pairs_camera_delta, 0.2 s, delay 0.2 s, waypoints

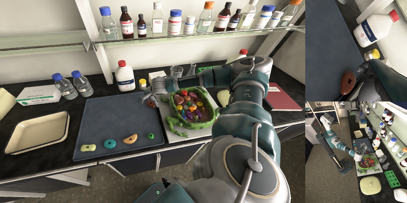R -4 -3 732, 21 58 79, -60 -56 57, 58, tips 15 -3 124, 15 97 125, 6 43 74, -10 41 66, -21 39 60. Base. Head -38 49. Camera 604, 0 -65 -76

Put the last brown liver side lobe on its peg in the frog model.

position x=-2 y=-2 z=+1 rotation rx=-1.1 ry=+1.3 rz=+1.5 thumb thumb_x=+0 thumb_y=+1 thumb_z=+0 index index_x=+0 index_y=-1 index_z=+0 middle middle_x=+0 middle_y=+0 middle_z=-1 ring ring_x=-1 ring_y=+0 ring_z=-1 little little_x=+0 little_y=+0 little_z=+0 | base forward=+0 left=-1 turn_left=+0.0 | head pan=+0.2 tilt=+0.0
